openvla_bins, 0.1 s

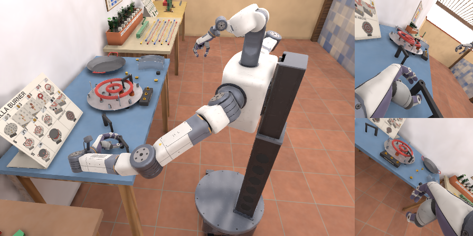R 155 -411 1467, 0 78 63, -99 -8 10, 34, tips 15 22 124, 24 71 125, 6 71 125, -10 40 66, -22 40 60. L -284 112 1096, 83 2 56, 46 55 -70, 36, tips 15 -21 124, 24 -72 126, 6 -72 125, -10 -41 64, -21 -39 59. Base. Camera 819, -1 -78 -63

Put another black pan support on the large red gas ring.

128 128 128 128 128 128 91 128 128 128 128 128 128 128 128 128 128 128 128 128 128 128 128 128 128 128 128 128 97 128 128 128 128 128 128 128 128 128 128 128 128 128 128 128 128 128 128
